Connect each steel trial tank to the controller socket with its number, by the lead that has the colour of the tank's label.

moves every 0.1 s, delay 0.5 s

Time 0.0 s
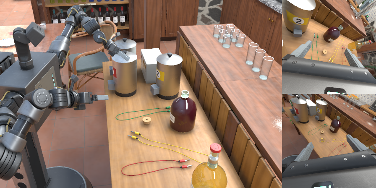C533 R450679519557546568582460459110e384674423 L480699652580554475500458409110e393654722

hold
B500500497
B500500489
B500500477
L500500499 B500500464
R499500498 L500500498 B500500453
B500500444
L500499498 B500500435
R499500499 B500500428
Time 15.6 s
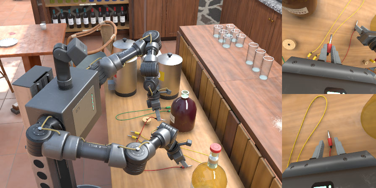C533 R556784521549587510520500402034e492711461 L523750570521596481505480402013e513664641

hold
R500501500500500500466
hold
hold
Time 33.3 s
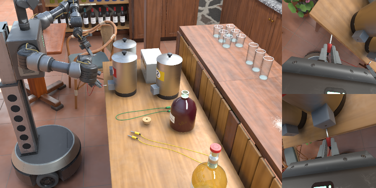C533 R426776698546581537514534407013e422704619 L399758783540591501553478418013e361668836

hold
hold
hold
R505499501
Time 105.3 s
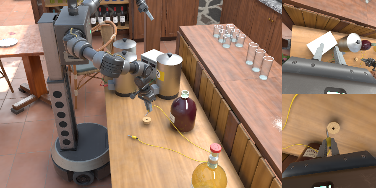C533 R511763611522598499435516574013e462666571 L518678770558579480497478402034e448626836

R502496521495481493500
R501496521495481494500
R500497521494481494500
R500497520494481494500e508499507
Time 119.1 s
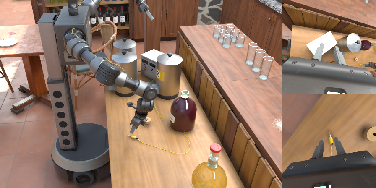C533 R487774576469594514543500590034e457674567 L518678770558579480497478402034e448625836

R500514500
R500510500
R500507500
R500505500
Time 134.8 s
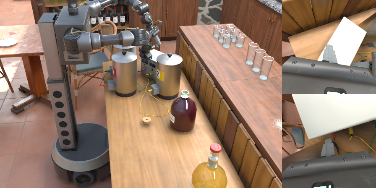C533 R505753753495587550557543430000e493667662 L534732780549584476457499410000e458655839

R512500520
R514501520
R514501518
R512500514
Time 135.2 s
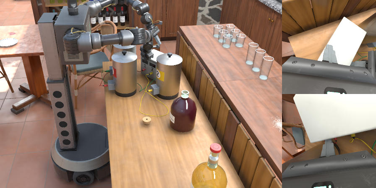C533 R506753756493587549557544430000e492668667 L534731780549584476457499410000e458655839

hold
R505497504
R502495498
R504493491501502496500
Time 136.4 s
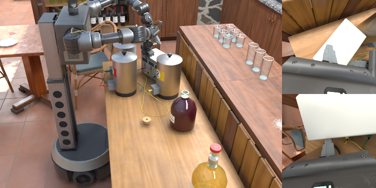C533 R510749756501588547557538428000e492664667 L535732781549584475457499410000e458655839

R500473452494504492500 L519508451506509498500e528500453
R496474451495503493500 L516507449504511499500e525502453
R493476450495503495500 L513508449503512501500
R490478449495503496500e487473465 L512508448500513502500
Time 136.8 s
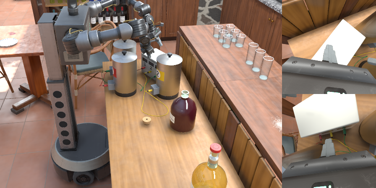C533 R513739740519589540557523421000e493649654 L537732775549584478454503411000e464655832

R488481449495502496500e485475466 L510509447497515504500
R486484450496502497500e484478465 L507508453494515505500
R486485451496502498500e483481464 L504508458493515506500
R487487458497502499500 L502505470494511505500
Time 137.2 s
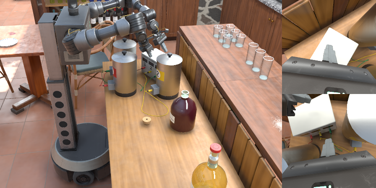C533 R515728721533589532555510417000e490637642 L545736756548585481445513418000e476654813

R490491469497501499500 L500503480496508503500
R494496483 L500501491
L500500498
hold
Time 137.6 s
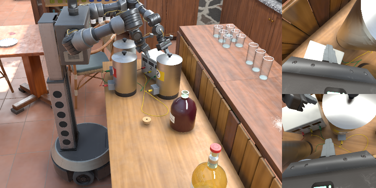C533 R510719698540588525552501415000e484627627 L550740733539587470428508431000e482658797

hold
R500499500
R500499499500500500511 L498504499499500500500
L495511498497500499500
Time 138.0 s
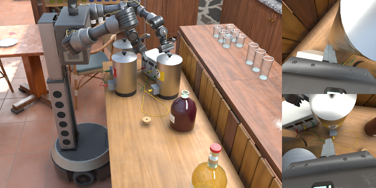C533 R506715684542588522551497414000e479623617 L550741724530587460420500440000e484661791

R500500500500500500522 L494520498497500498500
L494525499
R500500501500500500512 L496525499
L497520500
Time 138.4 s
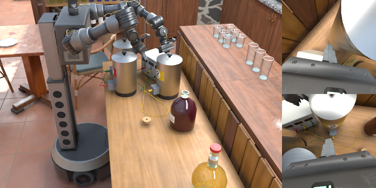C533 R506715685542588521551497414000e479622617 L551741724530587460420500440000e484661791

L497513501
L496506504
L493501505499501500500
L490499505499503500500
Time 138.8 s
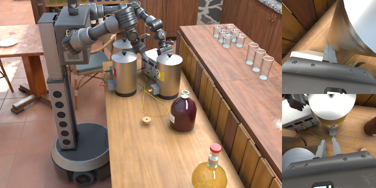C533 R506714684542588521551497414022e479622617 L549746723531585458420500440000e484666793

L486500506500504501500
L481501508501505501500
L479501509501505500500
L482501512501504500500
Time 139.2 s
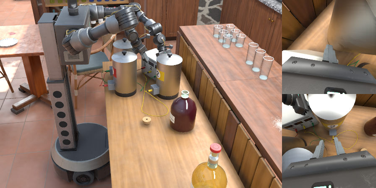C533 R506715684542588521551497414033e479622617 L547754724531585458420500440000e484670794

L485501513501503501500
R499499503 L489501514501502501500
L494500513
R499499504 L499496510
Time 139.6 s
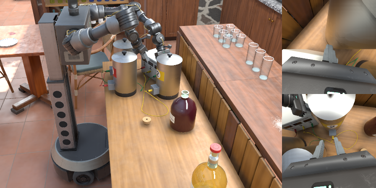C533 R506715684542588522551497414033e479622617 L545753724530584455418499443000e483670797

L500487509
L500474510
R498499501 L499470508502499499510
R499500499 L499478506504498497508
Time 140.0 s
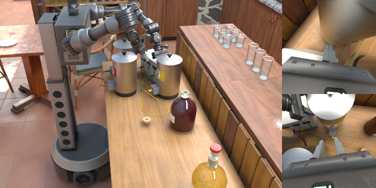C533 R506715684542588522551497414033e479622617 L539753723527584453414499450000e482669800

R500501496 L499483508508496494516
L499482515511494492500
L498476523513493491520e495468501
R499499501 L495471531513492491500e493465503
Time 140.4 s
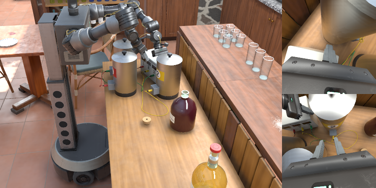C533 R506715685542588522551497414033e479622617 L539751726527585454414499449000e481666802

L493468537512493491517e489464509
R500499501 L490467540511494493500e486467515
L487468541509495495500e483470519
L485468541507496497500
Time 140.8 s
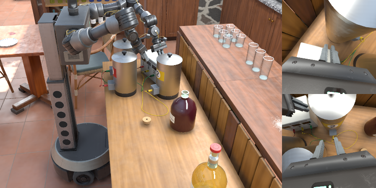C533 R506715684542588522551497414033e479623617 L538740730535586464417511445010e480658803

L485472537505497498500
L488477529504497499500
L492485519
L496493508501499500500
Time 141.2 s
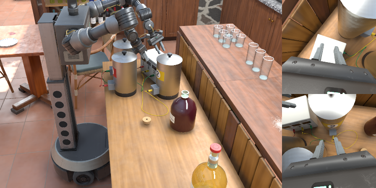C533 R506715684542588521551497414033e479623616 L536730742547586480424528441034e476644807

hold
hold
hold
L500500500
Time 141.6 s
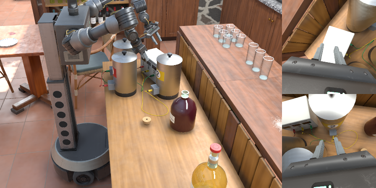C533 R506714685542588521551497414033e479623617 L530717758552585491429537440034e469635816

hold
hold
hold
R500499500
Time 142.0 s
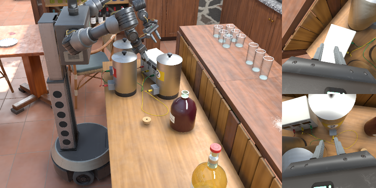C533 R506715684542588521551497414033e479623617 L529715760552585492430538440034e467634817

hold
hold
hold
hold
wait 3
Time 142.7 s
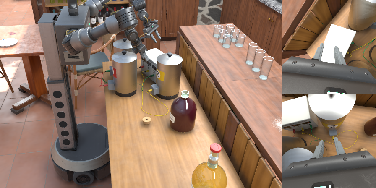C533 R506714685542588521551497414033e479622617 L529715760552585492430538440034e468634817

hold
hold
hold
hold
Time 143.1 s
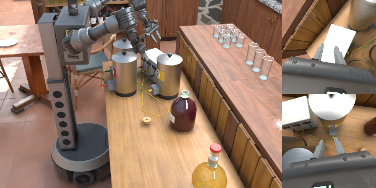C533 R506714685542588521551497414033e479622617 L529715760552585492430538440034e468634817

hold
hold
hold
hold
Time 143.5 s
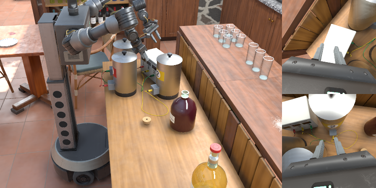C533 R506714685542588521551497414033e479622617 L529715760552585492430538440034e468634817

done
